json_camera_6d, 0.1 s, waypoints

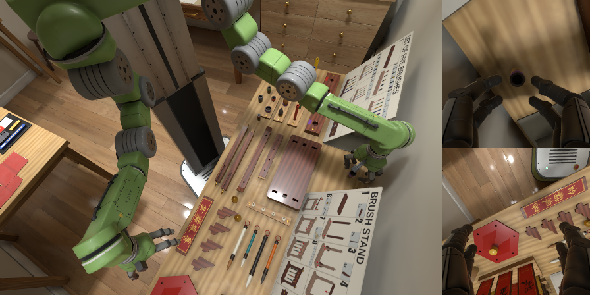R -201 315 656, 15 47 87, 78 -59 19, 126, tips 18 -74 147, 18 74 147, -18 74 147, -18 -74 147. L 512 84 828, 15 47 87, -53 -70 47, 43, tips 18 29 147, 18 -30 147, -18 -29 146, -18 29 146. Base. Camera 866, -15 -47 -87
{"right": {"position": [-0.201, 0.315, 0.656], "rotation": [-0.604, -0.653, 0.456, 0.783, -0.592, 0.189], "gripper": 0.126, "thumb": [0.018, -0.074, 0.147], "index": [0.018, 0.074, 0.147], "middle": [-0.018, 0.074, 0.147], "ring": [-0.018, -0.074, 0.147]}, "left": {"position": [0.512, 0.084, 0.828], "rotation": [-0.834, 0.532, -0.147, -0.532, -0.703, 0.473], "gripper": 0.043, "thumb": [0.018, 0.029, 0.147], "index": [0.018, -0.030, 0.147], "middle": [-0.018, -0.029, 0.146], "ring": [-0.018, 0.029, 0.146]}, "base": [0.000, 0.000, 0.000]}

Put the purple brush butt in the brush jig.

{"right": {"position": [-0.201, 0.314, 0.656], "rotation": [-0.604, -0.653, 0.458, 0.783, -0.592, 0.189], "gripper": 0.126, "thumb": [0.018, -0.074, 0.147], "index": [0.018, 0.074, 0.147], "middle": [-0.018, 0.074, 0.147], "ring": [-0.018, -0.074, 0.147]}, "left": {"position": [0.513, 0.087, 0.836], "rotation": [-0.834, 0.532, -0.146, -0.531, -0.702, 0.475], "gripper": 0.042, "thumb": [0.018, 0.029, 0.147], "index": [0.018, -0.030, 0.146], "middle": [-0.018, -0.030, 0.146], "ring": [-0.018, 0.029, 0.146]}, "base": [0.001, 0.000, 0.000]}
